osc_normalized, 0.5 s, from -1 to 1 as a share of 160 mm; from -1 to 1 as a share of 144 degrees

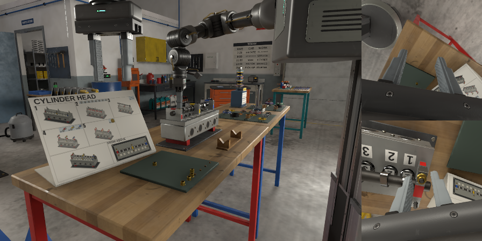R 495 -324 188, 0 0 -100, -17 98 0, 30. L 447 280 335, 0 1 -100, 100 5 0, 48. Base. Camera 196 679 343, 28 -94 -21, -96 -28 0

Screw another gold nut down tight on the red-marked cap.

[-0.001, 0.026, 0.150, 0.000, 0.000, 0.035, 0.45, 0.000, 0.000, 0.000, 0.000, 0.000, 0.000, 0.14, 0.000, 0.000, 0.000]
